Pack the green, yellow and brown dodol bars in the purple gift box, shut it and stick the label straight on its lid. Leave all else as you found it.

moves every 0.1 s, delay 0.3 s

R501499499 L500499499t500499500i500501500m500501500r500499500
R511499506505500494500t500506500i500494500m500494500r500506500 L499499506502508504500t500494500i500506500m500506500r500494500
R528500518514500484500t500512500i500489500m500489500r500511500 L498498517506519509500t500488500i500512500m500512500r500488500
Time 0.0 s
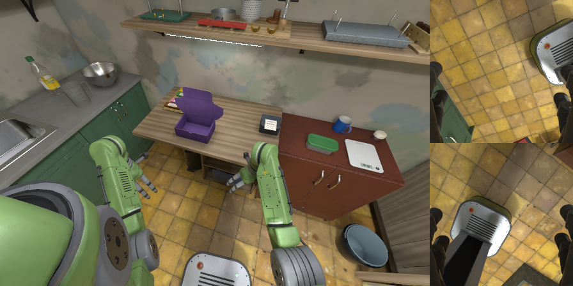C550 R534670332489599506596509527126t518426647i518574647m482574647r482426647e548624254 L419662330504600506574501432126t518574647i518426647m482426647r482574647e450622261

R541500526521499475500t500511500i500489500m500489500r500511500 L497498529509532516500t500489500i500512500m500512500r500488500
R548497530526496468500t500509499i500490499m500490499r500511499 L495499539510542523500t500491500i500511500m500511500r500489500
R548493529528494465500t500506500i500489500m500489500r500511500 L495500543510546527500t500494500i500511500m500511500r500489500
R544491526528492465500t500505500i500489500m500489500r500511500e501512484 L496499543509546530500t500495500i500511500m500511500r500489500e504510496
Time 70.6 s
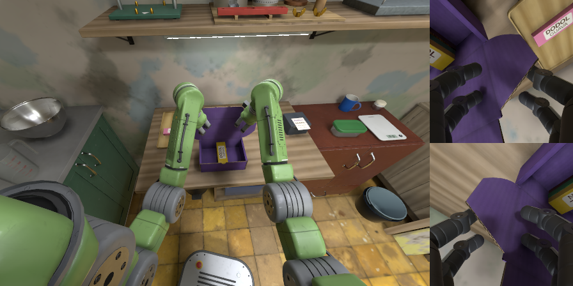C550 R535626386494589546426526438044t518470647i518529647m482532647r482470647e545605288 L479626381499589547417474549045t518531647i518470647m482470647r482530647e464616291

R497500494502516508500t500502500m500496499 L504500495503485493500i500504499m500505499r500496499
R497500494502515508500 L505500495504485493500t500494499i500510498m500510498r500491498
R496500494503515508500 L505499495505485493500t500492498i500512497m500512497r500489497
R496499494506514508500t501503499 L505498494507486492500t500495499i500506499m500508498r500494499
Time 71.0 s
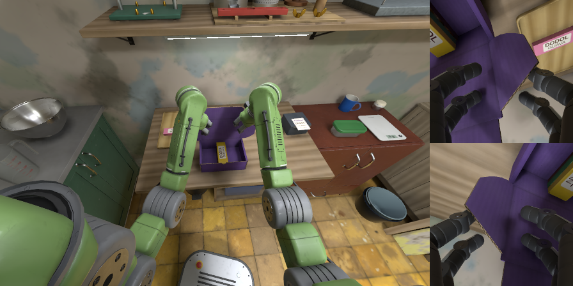C550 R534626384495587548411519458045t518469647i518529647m482532647r482470647e544606285 L481626379497587549406482528045t518531646i518470647m482469647r482530647e464617289

R495498492507512509500 L506498493508487491500t500496499i500502500m500505499
R494496492508511511500t501503499 L507497493509489491500t500498500i500498501m500500501r500501501
R493496493509511511500 L508497494510490491500i500497501m500498501r500502501
R494496494508511511500 L507497495510489490500t500502501i500491502m500493502r500509502
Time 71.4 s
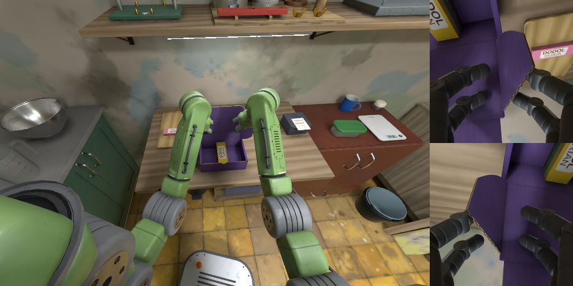C550 R532626381497584554403509479045t518469647i518529647m482529646r482470647e544609280 L482626377496584554401491506031t518527646i518480644m482477645r482520644e464619284

R494496494507510512500m500501501 L507496495509489490500t501502500i500491501m500493501
R494496495507510512500t499504500m500502501 L507496496508490489500i500493501m500494501
R493496496507509512500 L507496497509491488500
R493497497507509513500t499505499 L508497497509492488500m500497500
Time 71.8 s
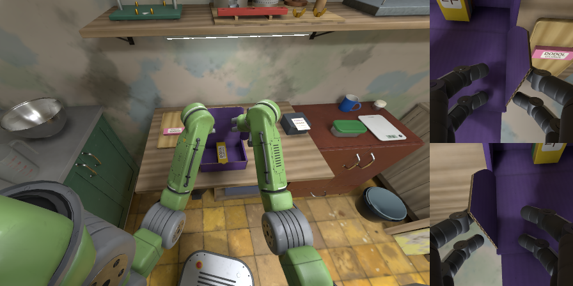C550 R530625379493577564400495496045t519469647i518529647m482528646r482470647e544615273 L485625376497576565401505489036t518529647i518477646m482476646r482523646e464623278

R492497497506508513500 L508497497508493489500t500497500
R495497497504504508500m500501500 L505498498505496493500t500496500m500499500
R500498498 L500498499
R513497501 L488497499t500495499
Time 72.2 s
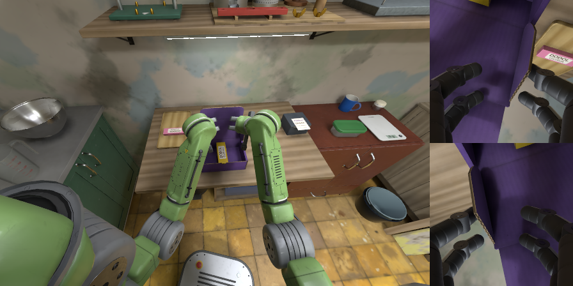C550 R527623378490568573403476508044t518469647i518529647m482529647r482470647e544619266 L488623375500568574406524477046t519533647i518470647m482471646r482529647e462627273

R524492502 L476493498500499500500
R525481499 L470487496499498499500
R517472496501500499500t501501500 L468481495496497498500
R496469495503498495500t501499500 L469474495492494496500
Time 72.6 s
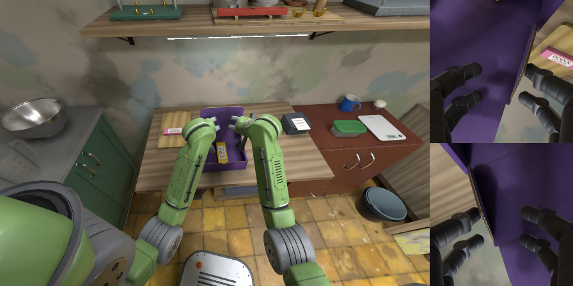C550 R528622378487564575406469511042t518471646i518529647m482530647r482470647e545620265 L488623375501564577408531475045t519531647i518470647m482469646r482529647e461628271

R476470497505495490500t500497501 L472471496490491495500t500501500
R466475500507494487500 L480478502488489495500t500502500
R463482502508493486500 L487487507487489495500
R462486502508493485500 L492493510487489494500
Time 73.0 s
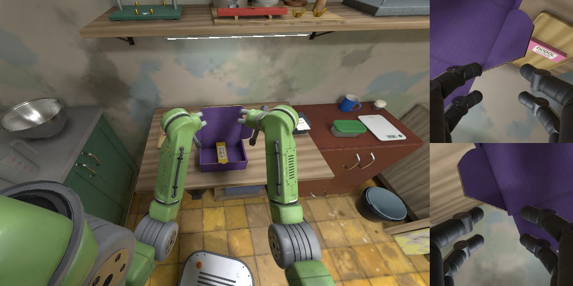C550 R533612378488563577405471509041t519473646i518529647m482530647r482470647e547617267 L474615374500569573411533469042t519528646i518470647m482470646r482529647e459624273

R465486503508493486500 L495496511488489494500e503476529
R477496508505495491500 L497498511488490494500
R490505513503498497500 L497498512488490494500
R498509509506500500500 L496498512488489494500
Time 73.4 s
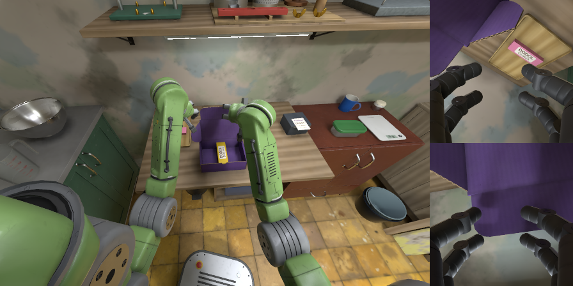C550 R518603379493556582400492497043t518471647i518529647m482530647r482470647e540615269 L468609376495581558420532449043t519530646i518470647m482470646r482529647e460611284

R501508501510500501500 L497498512488489494500
R501507492514500501500 L497498511488490494500
R501506486517500502500 L497497509489491494500
R502508484518500502500i500501500 L498498505493494497500
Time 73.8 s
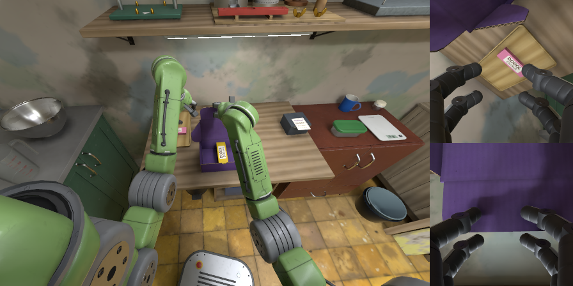C550 R512604383494551586400500493043t518470647i518529647m482530647r482470647e537617270 L466608381495591541433528431044t519530646i518470647m482470646r482529647e460599295

R502510486519500501500
R502511487519500501500
R502512487517500501500
R501516486513500501500
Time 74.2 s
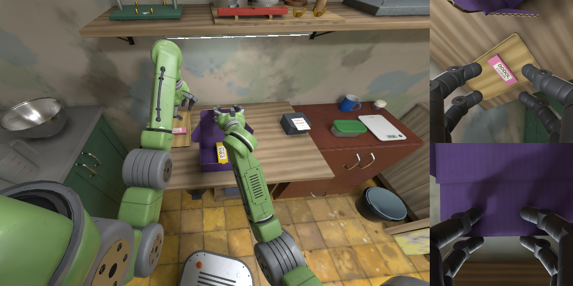C550 R512605379493529595400500493043t518470647i518529646m482530647r482470647e540627258 L464608385498597526444520419044t519530646i518470647m482470646r482529647e459587303

R501520485508500501500i500502501
R501525486503500500500
R501529489500500500500
R501533493i500501500m500501500
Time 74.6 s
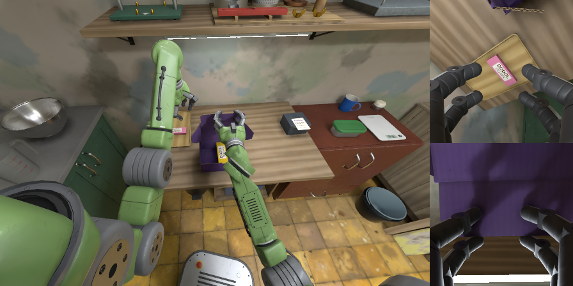C550 R512607374492504600400500492043t518470647i518529646m482530647r482470647e545635247 L465608385498597526444520419044t519530646i518470647m482470646r482529647e459587304

R501526495i500499500
R501524498
R500523501
R500523504
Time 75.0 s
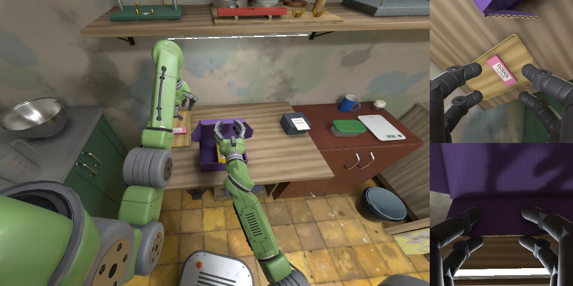C550 R513616369492500600400500492045t518470647i518531647m482529647r482470647e548639240 L465608386498597526444520419044t519530646i518470647m482470646r482529647e459587304

R500521506r500501500
R500514505m500501500
hold
hold
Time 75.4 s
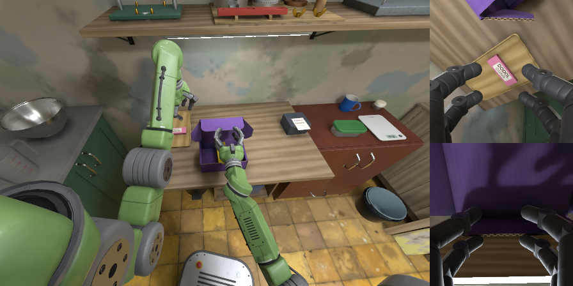C550 R513625369492500600400500492044t518470647i518530647m482529646r482470647e548641238 L465608385498597526444520419044t519530646i518470647m482470646r482529647e459587303

hold
L500499498
hold
R501492497498501500500
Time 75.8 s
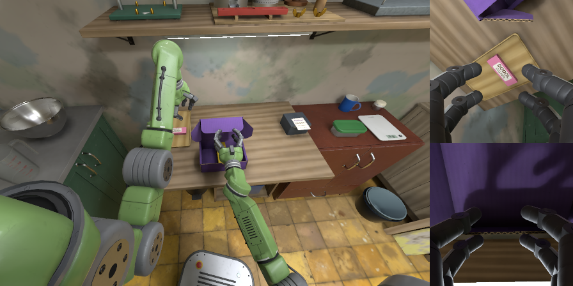C550 R513629370492500600400500492044t518470647i518530647m482530646r482470647e548642238 L465608385498597526444520419044t519530646i518470647m482470646r482529647e459587303

R503478491493501500500
R508465489488503502500
R516459490483506506500
R522459492481508509500
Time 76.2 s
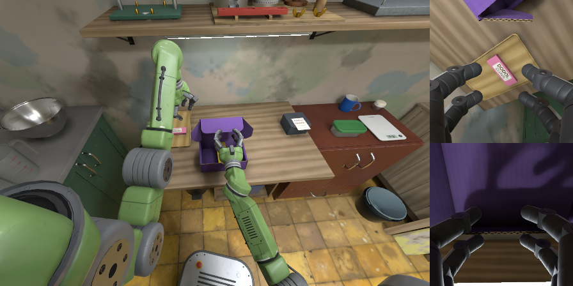C550 R513628370493501600400500493044t518470647i518530647m482530646r482470647e548641238 L464608385498597526444520419044t519530646i518470647m482470646r482529647e459587303

R524462496480509511500
R523471502480510511500r500499500
R520481510479511510500
R518490516479511510500
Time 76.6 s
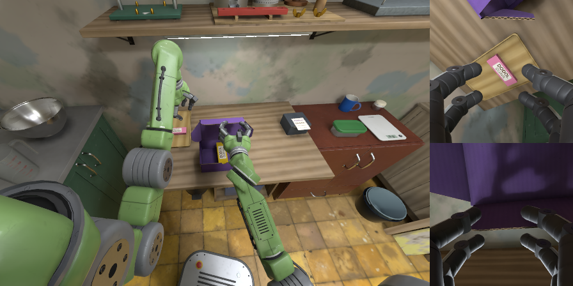C550 R519612366499523597400491501044t518470647i518530647m482531646r482471647e546633242 L464608385498597526444520419044t519530646i518470647m482470646r482529647e459587303

R518495520480511511500
R518497521480510511500 L502500499
R518497521480510510500 L505502498
R518497521480510510500 L509503498
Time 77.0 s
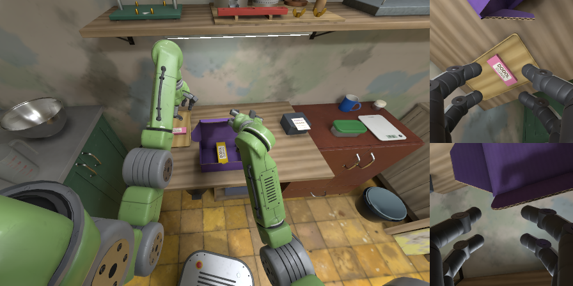C550 R528604370507551585405478521044t518470647i518530647m482531646r482470647e542621259 L464608385498597526444520419044t519530646i518470647m482470646r482529647e459587303

R518498521480510511500 L511504499
R516501521480510511500 L512505499
R514504521480510510500 L513506499
R509510519481510510500 L512505499
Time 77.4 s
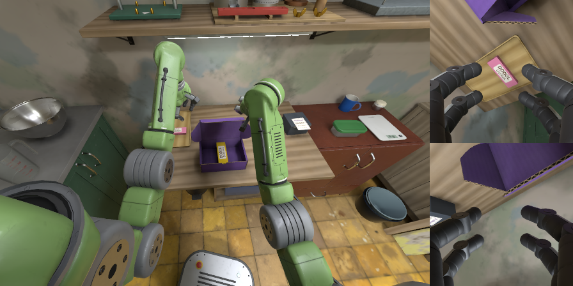C550 R536604379508575565414473542044t518470647i518530647m482531646r482470647e542604278 L466609385498597526444520419044t519530646i518470647m482470646r482529647e460588302

R502520517481510511500 L510504499
R498526512485508508500 L507507498e503508503
R497524504494504504500 L504514498
R497523499 L502519498
